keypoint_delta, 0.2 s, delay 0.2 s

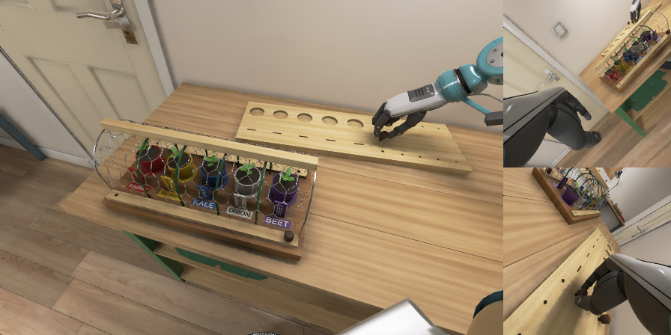R 332 355 408, 4 98 17, -98 0 20, 4, tips 15 32 124, 16 60 125, 6 44 74. L -468 162 92, 0 100 0, -34 0 -94, 15, tips 15 -25 124, 15 -68 125, 6 -43 74. Base. Head -20 50. Camera 400, 0 77 64, 100 0 0

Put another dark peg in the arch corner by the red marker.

R500498500496499501504499499t501508498i501494498m500500495 L500500500498500496502500504t500500500i500500500m500500500 E501500
